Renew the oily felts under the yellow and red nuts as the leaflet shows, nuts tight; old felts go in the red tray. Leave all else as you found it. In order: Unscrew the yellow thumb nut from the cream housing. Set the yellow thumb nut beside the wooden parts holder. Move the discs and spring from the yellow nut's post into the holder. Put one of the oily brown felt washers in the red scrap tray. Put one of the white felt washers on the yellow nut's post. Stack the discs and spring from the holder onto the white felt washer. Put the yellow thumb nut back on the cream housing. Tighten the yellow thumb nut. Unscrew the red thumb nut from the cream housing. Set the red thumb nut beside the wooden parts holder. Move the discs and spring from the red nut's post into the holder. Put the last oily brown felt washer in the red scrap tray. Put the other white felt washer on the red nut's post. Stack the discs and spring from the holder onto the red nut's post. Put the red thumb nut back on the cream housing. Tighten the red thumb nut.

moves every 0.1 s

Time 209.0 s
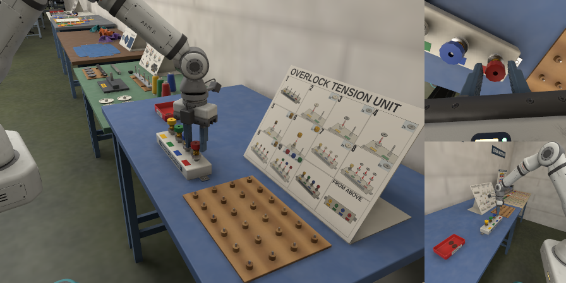C526 R488609454500600500584500446038e413495448

R500500500501449500500
R500499500500459500500
R500499500500470500500
R500500500500484500500
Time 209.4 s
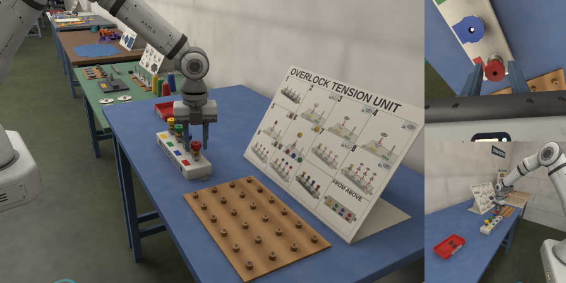C526 R488608455500600500599500515038e413495448

R500500499500495500500
hold
R499500500500500500478
hold
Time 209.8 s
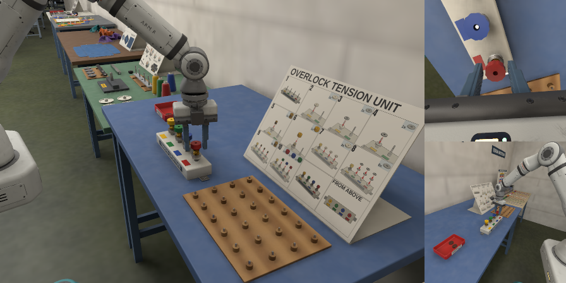C526 R488609454500600500598500520038e413495448

hold
R500499500
hold
hold
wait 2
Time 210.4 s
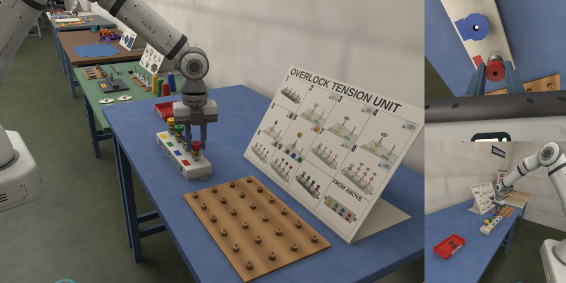C526 R488609454500600500598500520028e413495448

R500499500500504500500
R500499500500523500500
R500499500500544500500
R500499500500553500500
